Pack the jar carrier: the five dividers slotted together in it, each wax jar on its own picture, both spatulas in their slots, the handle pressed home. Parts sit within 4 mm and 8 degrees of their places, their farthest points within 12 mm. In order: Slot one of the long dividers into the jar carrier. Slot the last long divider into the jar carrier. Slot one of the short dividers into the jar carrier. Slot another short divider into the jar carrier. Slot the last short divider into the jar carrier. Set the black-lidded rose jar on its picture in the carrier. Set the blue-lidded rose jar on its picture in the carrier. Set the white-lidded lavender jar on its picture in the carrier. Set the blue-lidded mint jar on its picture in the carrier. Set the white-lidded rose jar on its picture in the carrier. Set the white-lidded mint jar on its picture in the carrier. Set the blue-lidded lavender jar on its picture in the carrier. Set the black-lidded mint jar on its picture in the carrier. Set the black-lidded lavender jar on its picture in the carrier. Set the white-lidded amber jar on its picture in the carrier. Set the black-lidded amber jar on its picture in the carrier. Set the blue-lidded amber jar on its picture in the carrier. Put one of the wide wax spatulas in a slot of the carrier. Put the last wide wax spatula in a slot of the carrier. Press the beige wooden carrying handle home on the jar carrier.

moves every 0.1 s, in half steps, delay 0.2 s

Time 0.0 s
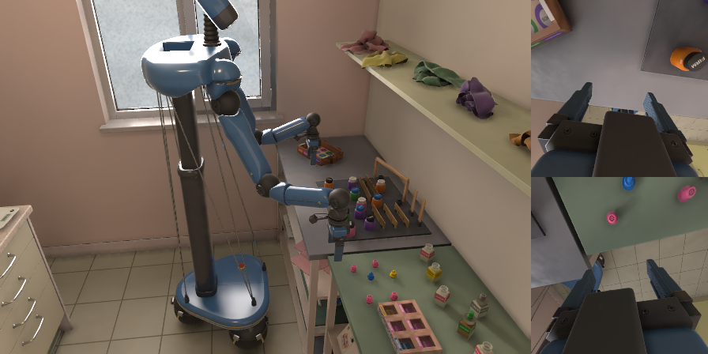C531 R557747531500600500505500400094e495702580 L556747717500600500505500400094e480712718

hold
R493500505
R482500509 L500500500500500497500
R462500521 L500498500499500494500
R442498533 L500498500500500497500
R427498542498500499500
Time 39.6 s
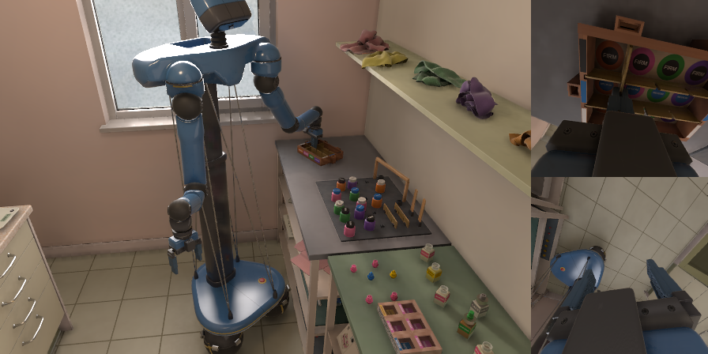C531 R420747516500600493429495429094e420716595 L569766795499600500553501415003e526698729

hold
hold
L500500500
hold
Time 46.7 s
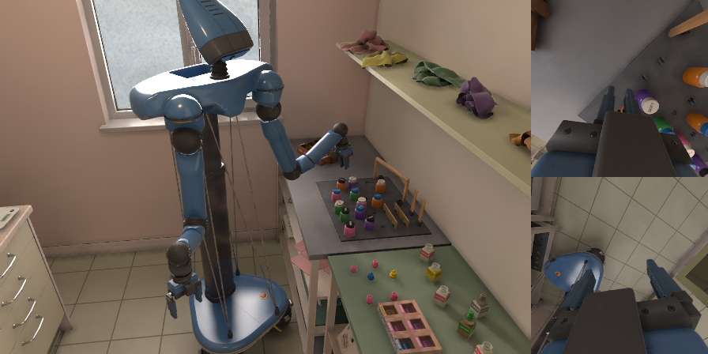C531 R422769486500600493429495429094e422739565 L600751701520597512568495427020e525734667

L544500399487470494500
L544500399485470496500
L542500398486470499500
L542500398486470501500
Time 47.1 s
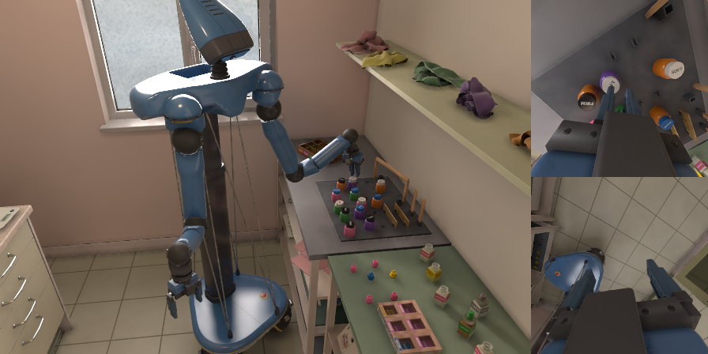C531 R422769487500600493429495429094e422739565 L610751679522597508582486445020e529734660

L541500399486470504500
L542500400486470504500
L541500399488470506500
L540500401490470510500
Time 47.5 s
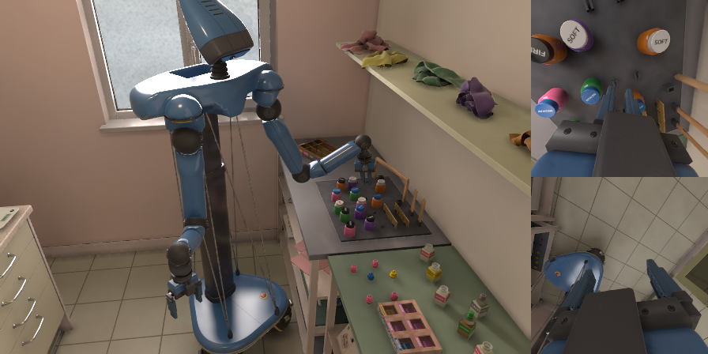C531 R422769486500600493429495429094e422739565 L619751656519598503593483467020e536731654

L540500401491470514500
L538500402495470516500
L536502405496470517500
L531504417499474514500
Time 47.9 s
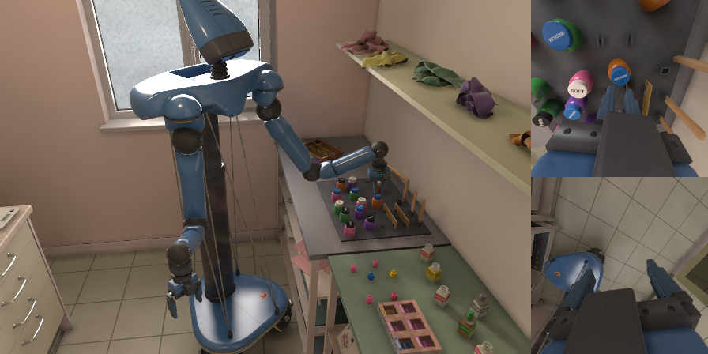C531 R422769486500600493429495429094e422739565 L628751634510600500599490490020e548724646

L528508427500480510500
L522514441499486504500
L517520457
L510522475
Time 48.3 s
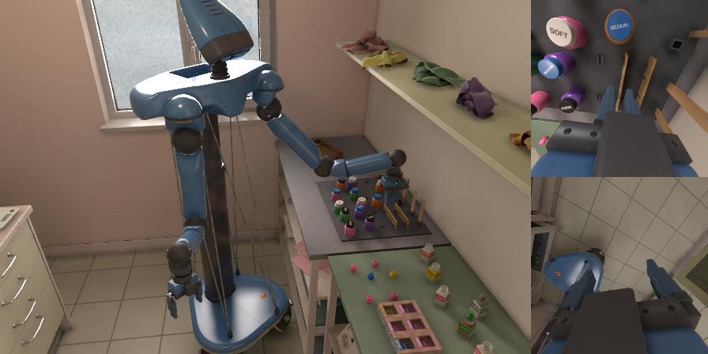C531 R422769486500600493429495429094e422739565 L635753616499600500600501508020e560713637

L507518488
L503512497
hold
hold
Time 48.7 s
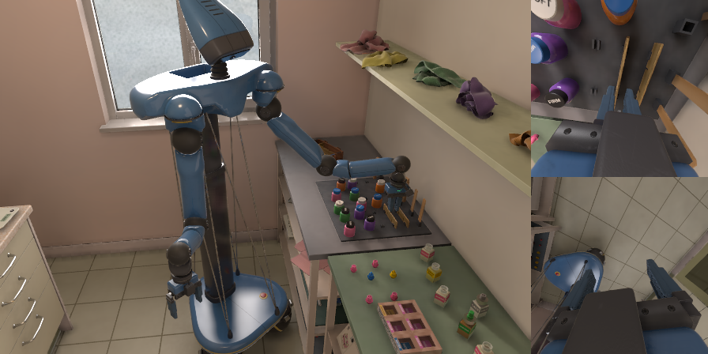C531 R422769486500600493429495429094e422739565 L637757611500600500600500510020e562710634

hold
hold
L498508509
L495520516
L494532513
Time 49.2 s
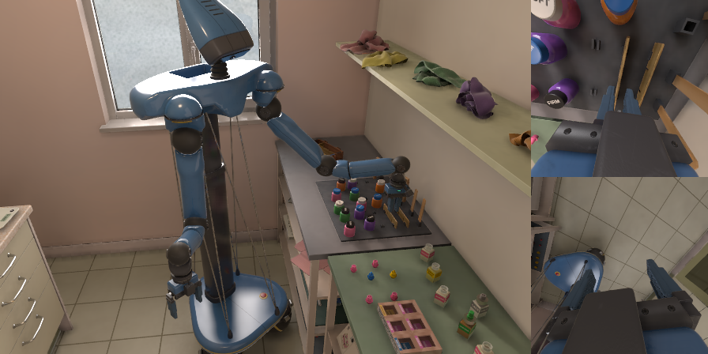C531 R422769486500600493429495429094e422739565 L637758611500600500600500509020e562711634

L498538506
L499532502
L500520500
L500510500
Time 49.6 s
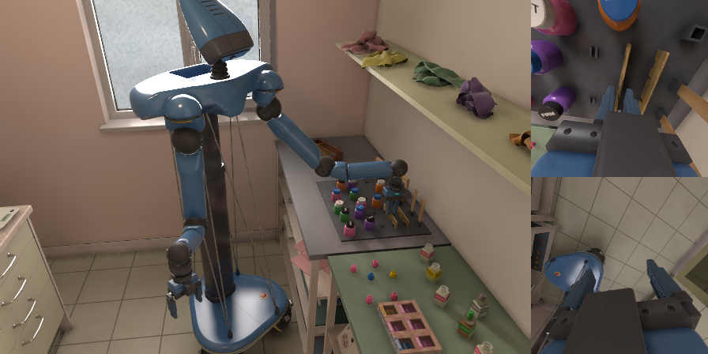C531 R422769487500600493429495429094e422739565 L636764613500600500600500509020e560713635

hold
hold
L500498500500498500480
hold
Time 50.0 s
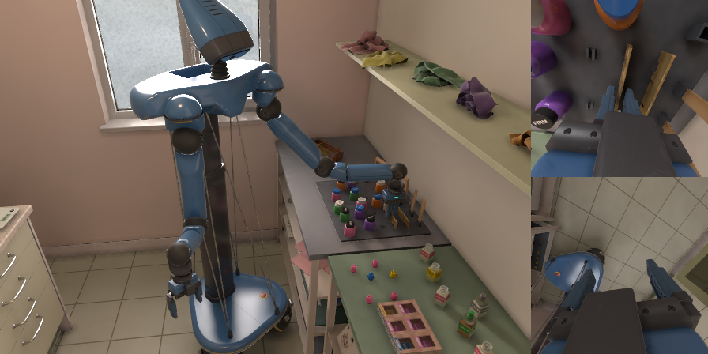C531 R422769486500600493429495429094e422739565 L636767613500600500600500509020e560713635

hold
hold
hold
hold
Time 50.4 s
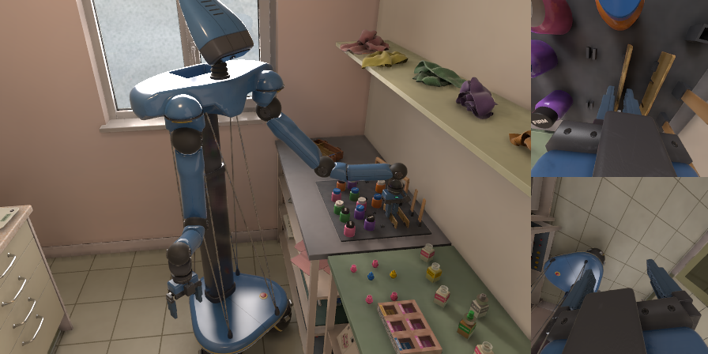C531 R422769486500600493429495429094e422739565 L636767613500600500599500510015e560713635

hold
hold
L500484500
L499466502
L499442504500502500500
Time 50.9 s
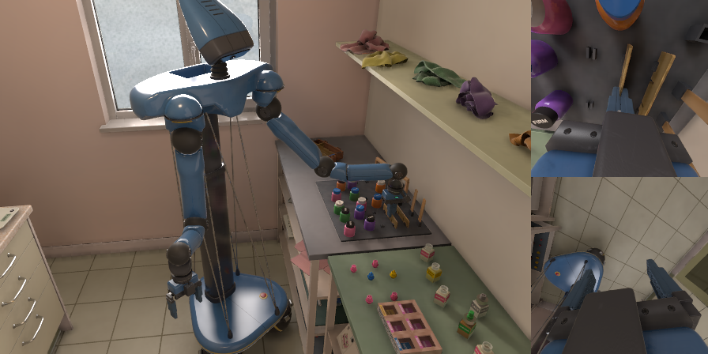C531 R422769486500600493429495429094e422739565 L636767613500600500599500510003e560713635

L497424510500504500500
L494422521500506497500
L488436534499510492500
L484456554498514483500
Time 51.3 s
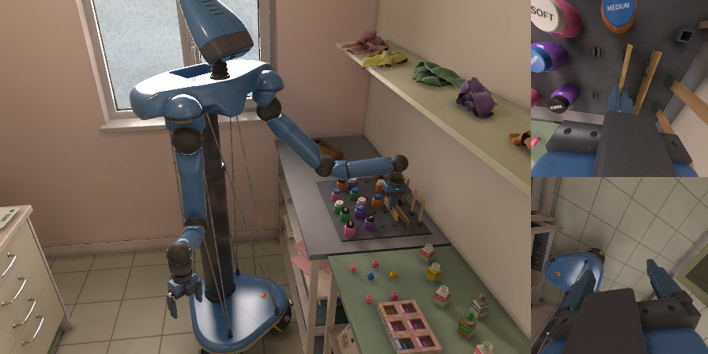C531 R422769486500600493429495429094e422739565 L636755614500600499600500509003e561712636

L482474573498516477500
L478488588499518479500
L473496599504518483500
L471500603507518488500
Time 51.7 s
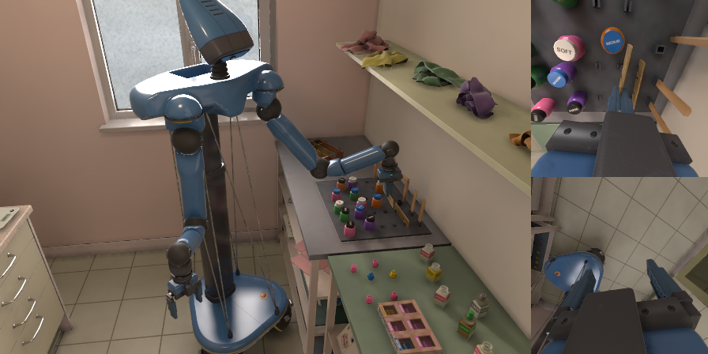C531 R422769486500600493429495429094e422739565 L633745625512599497599488499003e554719642

L468500603509520489500
L468500603510520490500
L468500603512518494500
L468500603513518497500
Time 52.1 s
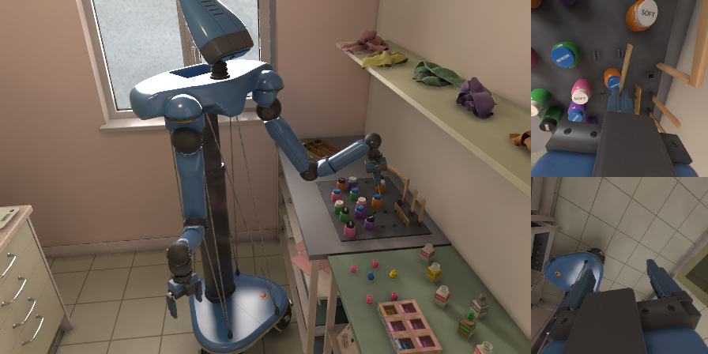C531 R422769486500600493429495429094e422739565 L627744648523597498596477484003e544727651

L468500603513520497500
L468500603514520499500
L468500603514518501500
L467500604513518503500
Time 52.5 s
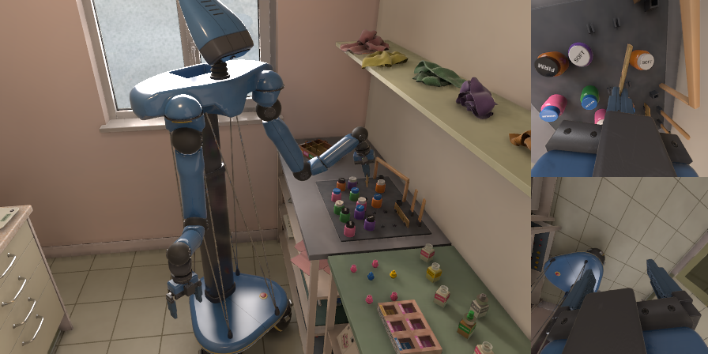C531 R422769486500600493429495429094e422739565 L620744670527596503591475468003e537730659

L465500603513518503500
L465500603513518506500
L466500602512518507500
L465498603512518507500
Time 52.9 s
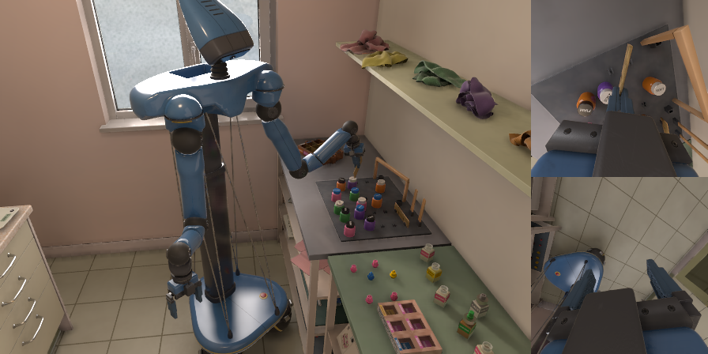C531 R422769486500600493429495429094e422739565 L612744693527596509586480453003e533731666

L465498603511518509500
L465500603508518509500
L466500602507520511500
L465500600506520512500
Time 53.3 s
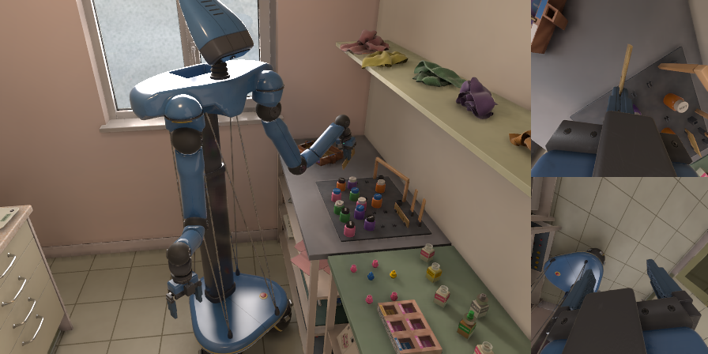C531 R422769486500600493429495429094e422739565 L604744716523596513579490440003e533730674

L465500600504518514500
L464500602501520514500
L463500599497520513500
L463502596493518515500
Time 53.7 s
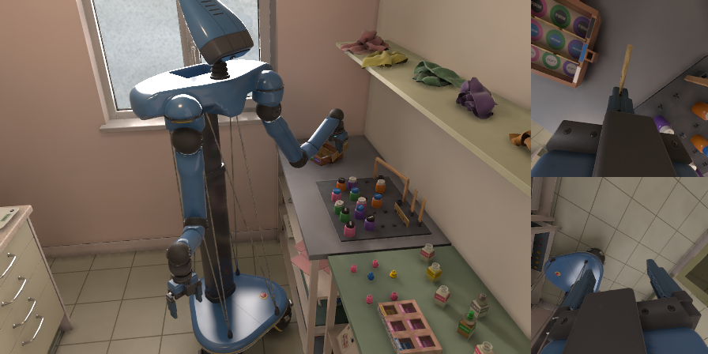C531 R422769486500600493429495429094e422739565 L597744739516598514570499428003e534725685

L464504592489518517500
L468510580487516516500
L474518564487510513500
L482528547492506509500
